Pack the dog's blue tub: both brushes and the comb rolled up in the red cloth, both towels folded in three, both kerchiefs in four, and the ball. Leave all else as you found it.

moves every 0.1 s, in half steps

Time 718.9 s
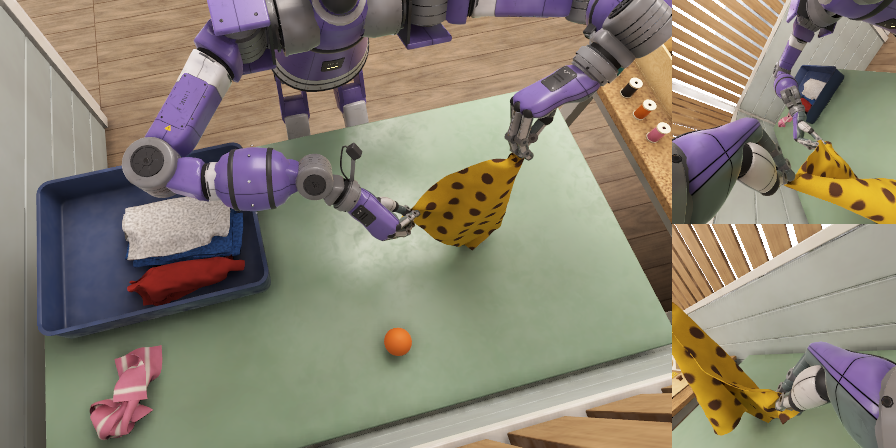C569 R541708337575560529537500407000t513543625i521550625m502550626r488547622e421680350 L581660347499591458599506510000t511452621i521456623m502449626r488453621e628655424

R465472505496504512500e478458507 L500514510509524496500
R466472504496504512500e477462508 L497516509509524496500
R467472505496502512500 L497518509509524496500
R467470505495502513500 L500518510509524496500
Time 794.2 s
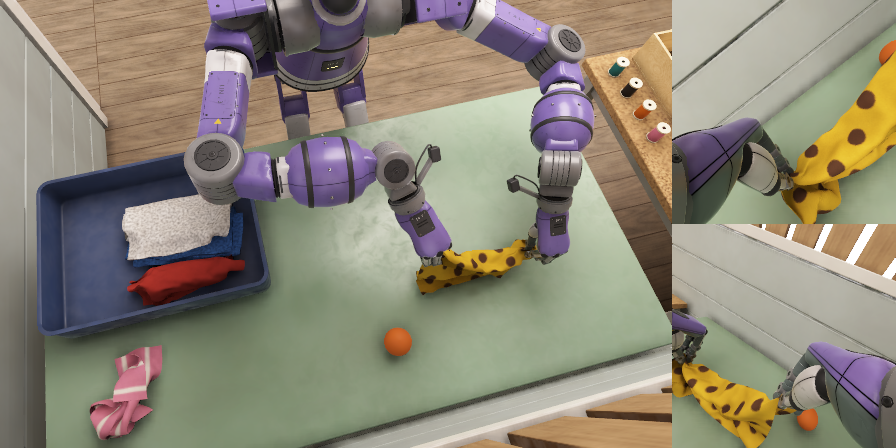C569 R552711319523597496541487410000t511546624i521549625m502550627r488547622e455665340 L613740327501600500482500598000t513461625i520449626m503450625r487453622e625693424

R494534526503496505500 L497516514
R494534526 L497516514
R493534529502498503500 L497516514
R493532529502496503500 L499514513
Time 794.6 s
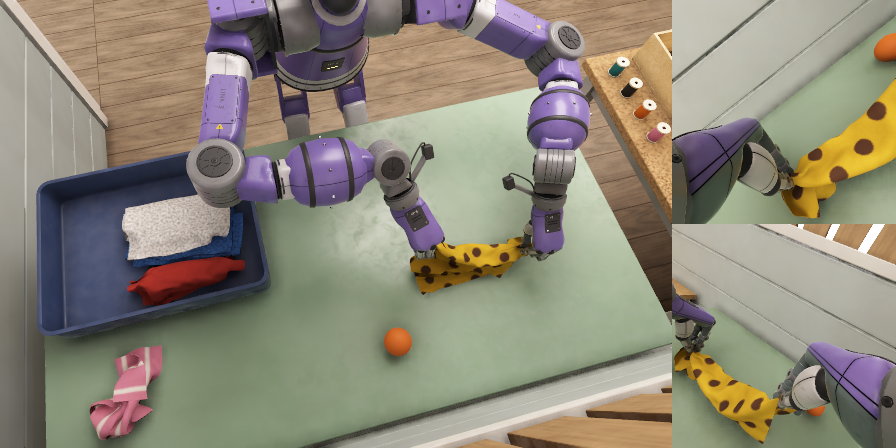C569 R551718325520598499544490411000t511546624i521549625m502550627r488547622e454669340 L613744330501600500482500598000t513461625i520449626m503450625r487453622e625693427

R493534529503496505500e500510500 L499514513
R494534526503496505500e500508500 L498512511
R494532526502496503500e500512500 L496512512
R492534527501496504500e503514501 L498512511
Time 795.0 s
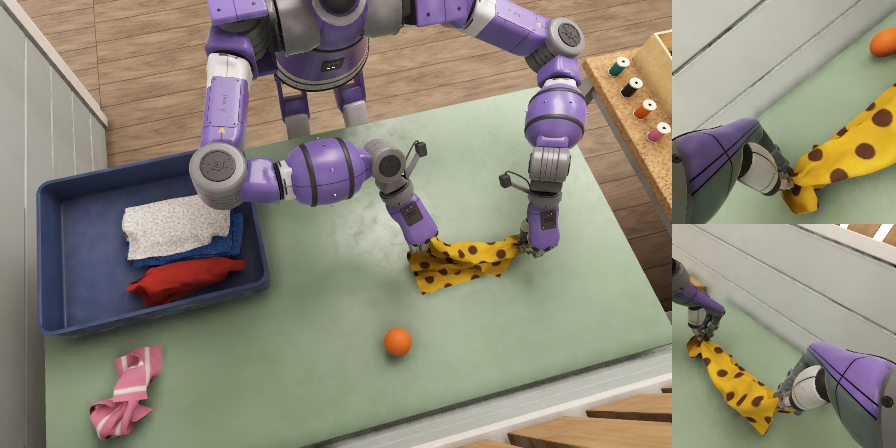C569 R549726331518598501546493412000t511546624i521549625m502550627r488547622e454671340 L612746332500600500482500598000t513461625i520449626m503450625r487453622e626693429

R492534527501496504500 L498512511
R495532528501496504500 L498510511
R493534529502494506500 L499512513
R495532528500494507500 L501510512
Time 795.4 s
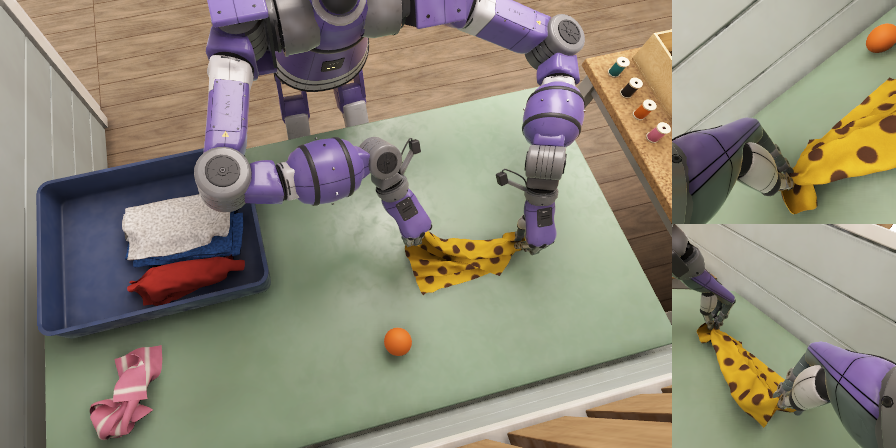C569 R547733338514599502550495414000t511546624i521549625m502550627r488547622e455675340 L612749335501600500482500598000t513461625i520449626m503450625r487453622e626693431

R493534529500494507500 L500510510
R493534529499494506500 L500510510
R493532529499494506500e508512502 L498508511
R493532529499494506500e511512502 L498508511
